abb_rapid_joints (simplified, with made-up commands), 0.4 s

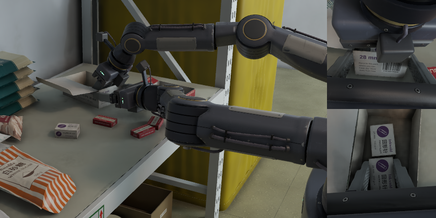R joints -7 79 20 22 -55 54 -152, 816 -115 24, 56 -7 -82, -11 -99 1, 40. L joints 2 91 55 61 4 -42 101, 770 -107 40, 95 -27 -15, -27 -96 0, 91. Torso joints 123. Camera 38 1147 584, 38 -84 -38, -91 -42 4
T_ROB_R: MoveAbsJ [-6.6,78.9,19.6,22.2,-55.3,54.0,-151.7], v10, fine, tool0;
T_ROB_R: g_MoveTo 39.5;
T_ROB_L: MoveAbsJ [2.2,91.0,55.2,60.8,3.6,-42.4,100.8], v10, fine, tool0;
T_ROB_L: g_MoveTo 90.7;
Set_torso [122.9];

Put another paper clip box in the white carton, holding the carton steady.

T_ROB_R: MoveAbsJ [-6.6,79.0,19.6,22.2,-55.3,54.1,-151.8], v10, fine, tool0;
T_ROB_R: g_MoveTo 54.5;
T_ROB_L: MoveAbsJ [2.2,91.0,55.2,60.8,3.5,-42.4,100.8], v10, fine, tool0;
T_ROB_L: g_MoveTo 88.9;
